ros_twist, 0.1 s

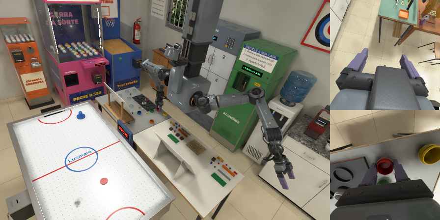R -99 -455 24, 0 0 -100, -9 100 0, 46. L -50 892 453, -10 70 -71, 99 14 0, 94. Base. Camera 968 933 1322, -52 -61 -60, -82 56 13

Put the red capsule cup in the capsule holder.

right_twist: {linear: {x: 0.007, y: -0.036, z: 0.059}, angular: {x: 0.00, y: 0.00, z: 0.00}}
right_gripper: {position: 0.043}
left_twist: {linear: {x: 0.000, y: 0.000, z: 0.000}, angular: {x: 0.00, y: 0.00, z: 0.00}}
left_gripper: {position: 0.094}
cmd_vel: {linear: {x: 0.000, y: 0.000}, angular: {z: 0.00}}
